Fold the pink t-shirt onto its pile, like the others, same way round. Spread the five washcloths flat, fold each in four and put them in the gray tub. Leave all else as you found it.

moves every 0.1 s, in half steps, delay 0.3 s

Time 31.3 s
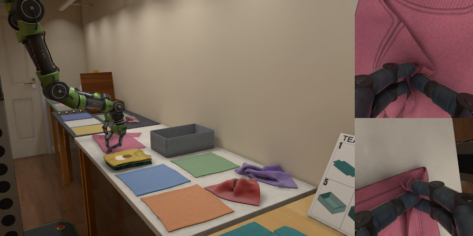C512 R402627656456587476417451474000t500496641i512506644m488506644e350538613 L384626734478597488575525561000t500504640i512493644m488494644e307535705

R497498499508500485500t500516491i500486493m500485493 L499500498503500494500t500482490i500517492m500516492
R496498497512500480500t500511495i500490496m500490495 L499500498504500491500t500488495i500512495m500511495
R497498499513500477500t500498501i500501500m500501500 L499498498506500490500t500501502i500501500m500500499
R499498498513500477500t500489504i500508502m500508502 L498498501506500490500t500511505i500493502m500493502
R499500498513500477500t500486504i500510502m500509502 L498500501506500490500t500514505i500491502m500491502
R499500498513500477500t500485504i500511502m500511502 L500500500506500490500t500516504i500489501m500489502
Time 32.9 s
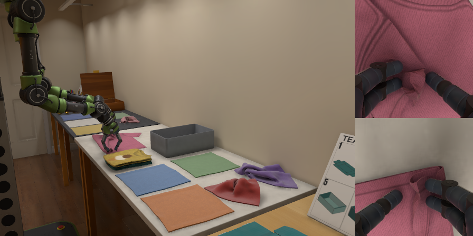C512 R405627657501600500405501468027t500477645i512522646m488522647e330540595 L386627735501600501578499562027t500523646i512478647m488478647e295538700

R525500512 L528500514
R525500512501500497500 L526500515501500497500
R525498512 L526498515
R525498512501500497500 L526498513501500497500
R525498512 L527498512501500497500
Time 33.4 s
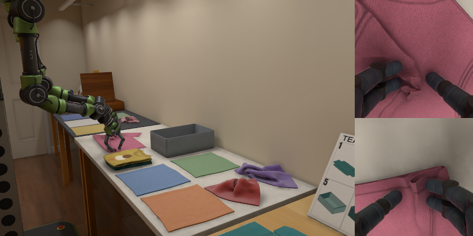C512 R410627659506600503405507468028t500477645i512522646m488522647e331540597 L392627738506600503578493562028t500523646i512478647m488478647e300537702

R525500512501500497500 L527498512
R525496512t500499500i500501500m500501500 L527496512501500497500t500501500i500499500m500499500
R519480510i500501501 L523480513
R515462508t500498500i500502501m500502500 L519462510t500502500i500498500m500498500
R511448508 L515448508502500499500m500499500
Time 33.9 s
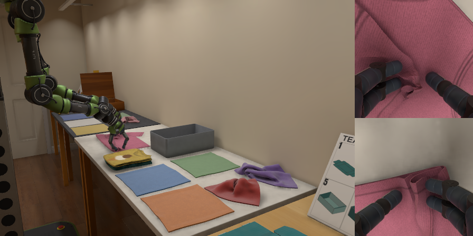C512 R415627662507600504406508468028t500477645i512522646m488522647e335540601 L398627741507600504578492562028t500523646i512478647m488478647e306536704

R510444506t500498500i500502500m500502500 L513444507t500502500i500498500m500498500
R510442506 L513442507
R510446506 L513446507
R507462505 L509462504
R504480503
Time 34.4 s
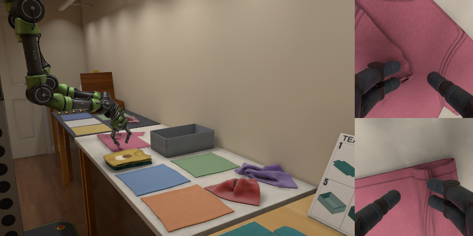C512 R418618664508600504406508468033t500475645i512525647m488525647e335540601 L402618743508600504578491562033t500525646i512475647m488475647e306536704

hold
hold
R499498498502500499500
hold
hold
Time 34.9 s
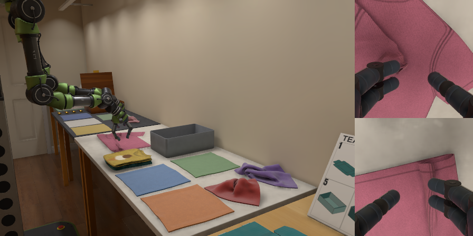C512 R420613664508600504406508468034t500474646i512525647m488525647e335540601 L403613744508600504578491562033t500526646i512475647m488475647e306536704

hold
R498498501 L498498501
hold
Re500508500 Le500508500
Re500516500 Le500516500
R499498498e499522498 L499498498e497522499
Re499526498 L499496498e497526499
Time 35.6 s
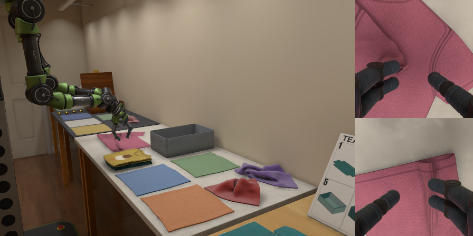C512 R420613665508600504406509468034t500474646i512525647m488525647e335540601 L403613744508600504578491562033t500526646i512475647m488475647e306536704

Re496528497 Le496530497
R497498499e496534497 Le495536498
Re496538497 Le495540498
Re499542498 Le495544498
Re499546498 Le497546499
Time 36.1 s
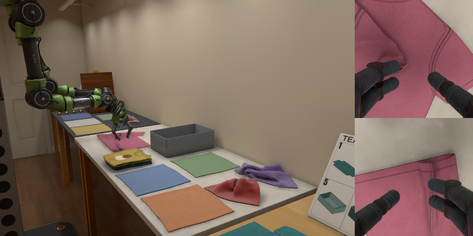C512 R420613664508600504406509468034t500474646i512525647m488525647e334546600 L403613744508600504578491562033t500526646i512475647m488475647e304542704

Re500548500 Le497550499
Re500550500 Le500552500
Re501552502 Le500552500
Re504552503 Le500552500
Re504552503 Le503552501
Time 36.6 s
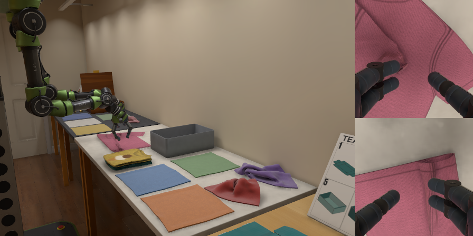C512 R420613664508600504406509468034t500474646i512525647m488525647e333555599 L403613744508600504578491562033t500526646i512475647m488475647e303552703

Re505552504 Le503552501
Re505552504 Le505552502
Re507552505 Le505550502
Re508552507 Le508550502
Re508552507 Le508550502
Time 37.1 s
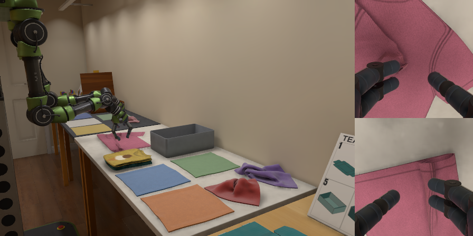C512 R420613664508600504406509468034t500474646i512525647m488525647e334567600 L403613744508600505578491562033t500526646i512475647m488475647e303563703

Re509552509 Le511550503
Re510552510 Le511550503
Re512552509 Le512548505
Re513552511 Le514548504
Re514552513 Le514548504
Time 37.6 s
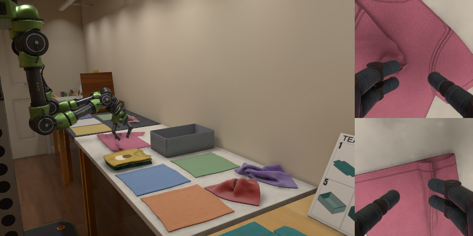C512 R420613664508600504406509468034t500474646i512525647m488525647e335578601 L403613744508600505578491562033t500526646i512475647m488475647e304574704

Re513546511 L497500499e514542504
Re512538509 Le512534505
R497500499e509528509 Le511526503
Re508522507 Le509520504
hold
